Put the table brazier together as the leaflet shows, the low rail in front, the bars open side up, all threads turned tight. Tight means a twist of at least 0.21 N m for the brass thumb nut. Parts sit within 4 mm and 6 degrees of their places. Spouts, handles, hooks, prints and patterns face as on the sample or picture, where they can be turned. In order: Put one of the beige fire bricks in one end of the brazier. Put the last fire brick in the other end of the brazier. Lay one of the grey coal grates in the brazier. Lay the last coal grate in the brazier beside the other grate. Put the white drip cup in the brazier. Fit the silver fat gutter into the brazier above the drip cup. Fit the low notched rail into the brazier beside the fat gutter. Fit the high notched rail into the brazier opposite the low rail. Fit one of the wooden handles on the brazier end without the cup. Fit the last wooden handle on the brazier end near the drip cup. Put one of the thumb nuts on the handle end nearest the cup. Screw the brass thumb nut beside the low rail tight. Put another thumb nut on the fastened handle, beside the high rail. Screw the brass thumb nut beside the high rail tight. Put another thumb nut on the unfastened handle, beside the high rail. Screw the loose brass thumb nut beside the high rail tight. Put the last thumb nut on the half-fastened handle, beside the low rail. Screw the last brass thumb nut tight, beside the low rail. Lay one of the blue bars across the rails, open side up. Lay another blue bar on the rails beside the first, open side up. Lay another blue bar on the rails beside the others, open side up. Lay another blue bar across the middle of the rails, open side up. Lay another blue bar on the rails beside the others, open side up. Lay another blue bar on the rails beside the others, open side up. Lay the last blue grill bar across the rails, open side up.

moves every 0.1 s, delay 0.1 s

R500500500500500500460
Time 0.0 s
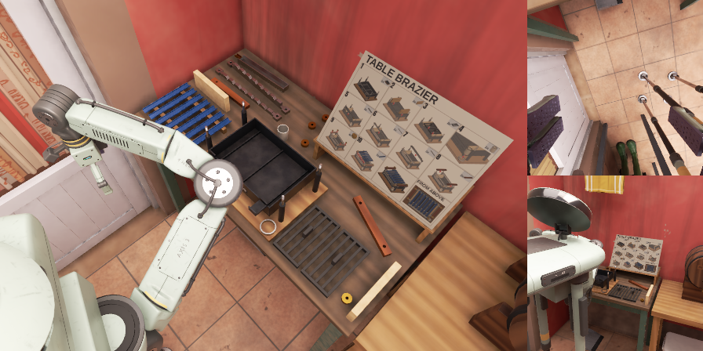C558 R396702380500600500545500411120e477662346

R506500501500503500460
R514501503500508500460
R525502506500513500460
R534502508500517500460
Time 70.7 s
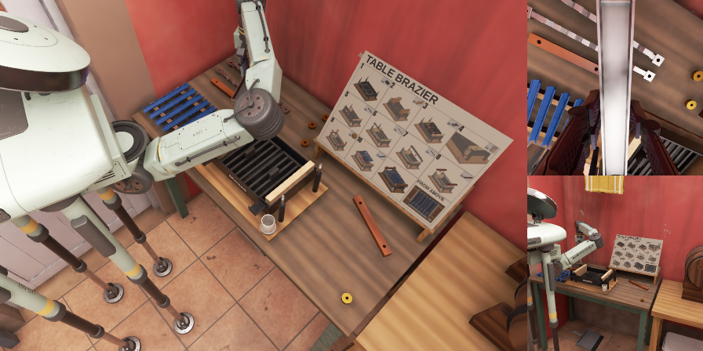C558 R491707479500600500592500461033e498661390

R497499468500521501500e502503470
R496499468500521500500
R496499468499520500500
R496500468499520500500
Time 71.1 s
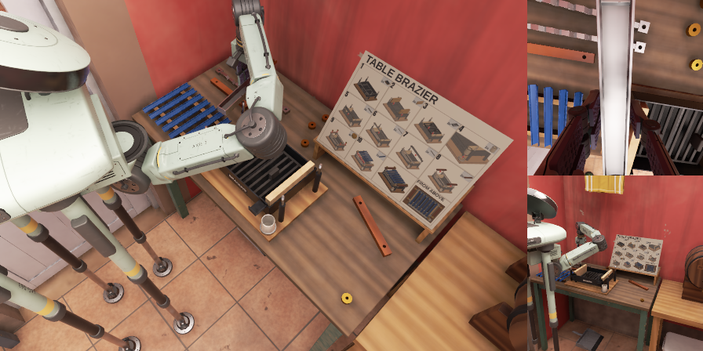C558 R489707466500600501577500436033e498662377

R496500468499520501500
R495500468500521501500e498507470
R496499468500521500500e498509470
R497499468500520500500e493503470
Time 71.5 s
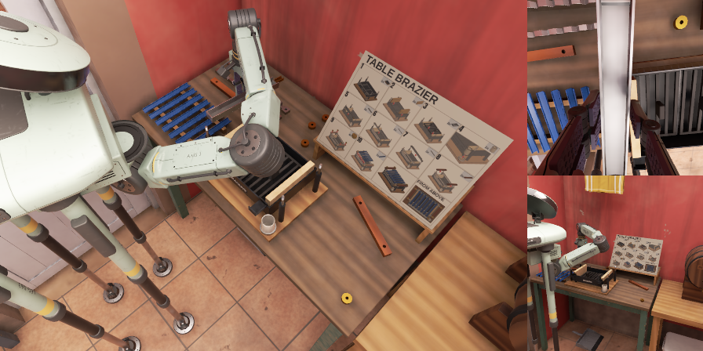C558 R487707453500600500555500416033e496661364

R496499468499520500500e488496468
R495500468499520501500e486495468
R496500468499521501500
R496500468500520501500
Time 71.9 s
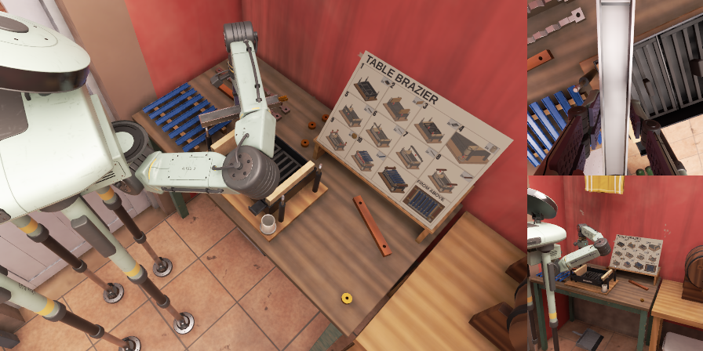C558 R485707440500600500528500404033e492661351

R496499468500520500500
R496499469500520500500
R496499469499521500500
R496500468499520500500
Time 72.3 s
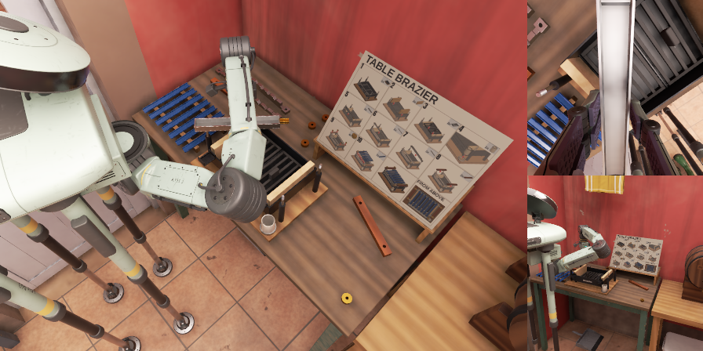C558 R484707426500600501500501400033e484661337

R496500468500520501500e474498469
R496502468500520501500e472498470
R496505469500521500500
R496508468499520500500
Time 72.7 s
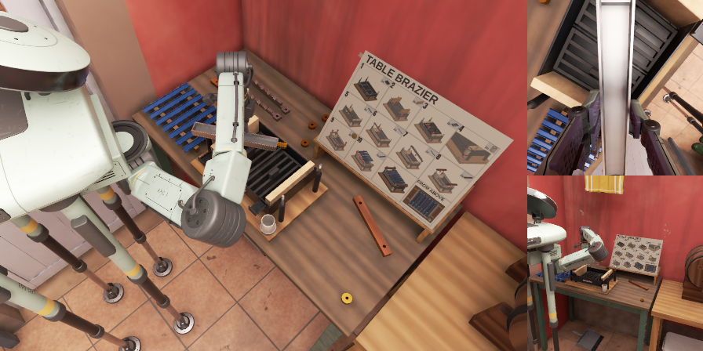C558 R482708413500600501471501404033e474660324

R496510468499520500500
R496511469500520501500
R496512470500520500500
R497513471500518500500
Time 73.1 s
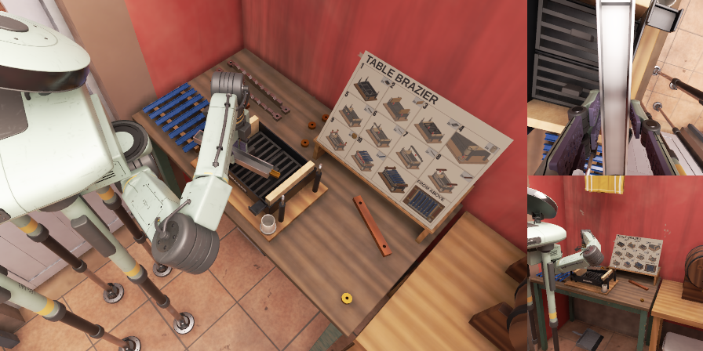C558 R480712400500600500444500417033e461662313

R497516477499515500500
R497519482499511500500
R498514490500506500500
hold
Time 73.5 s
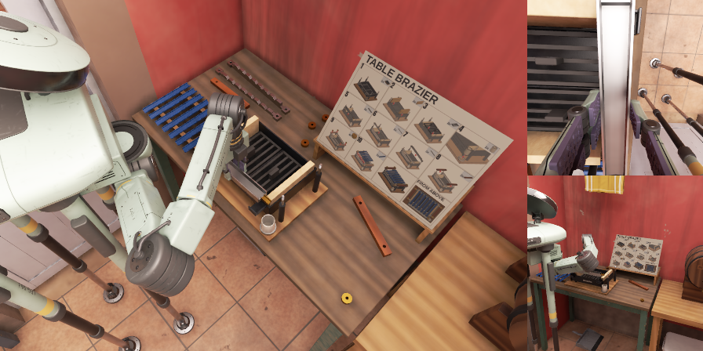C558 R479718391500600500428500431033e451666305

hold
hold
hold
R501506500e499498501
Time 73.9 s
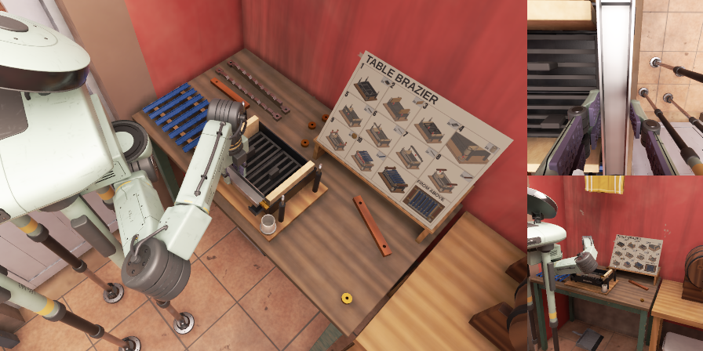C558 R478720390500600500426500432033e450667304

R501512500
R500510500
R499504500500500500500
R500500500
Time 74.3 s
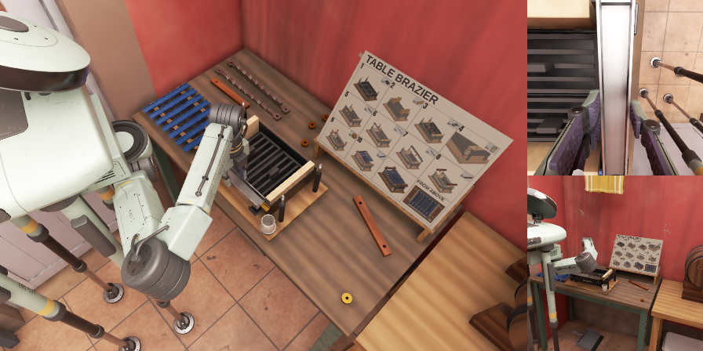C558 R479723390500600500426500432033e450667304

hold
hold
hold
R499506501
R499512501
